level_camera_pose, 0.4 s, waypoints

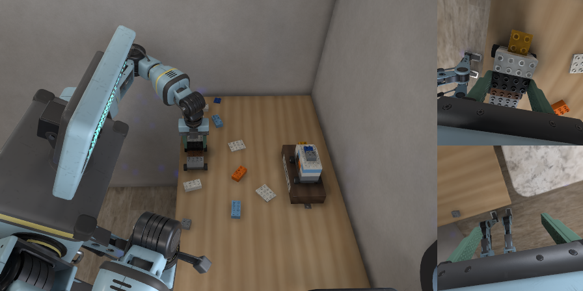R -109 771 293, 0 100 0, -6 0 -100, 110. L -91 990 902, 0 100 -1, 100 0 4, 62. Base. Camera 1066, 0 74 67, 100 0 0
R473693323500600500494500400110 L477748475500600499600500504062 B500500500

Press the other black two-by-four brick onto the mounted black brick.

R473693324500600500494500400110 L477748476500600500600500504076
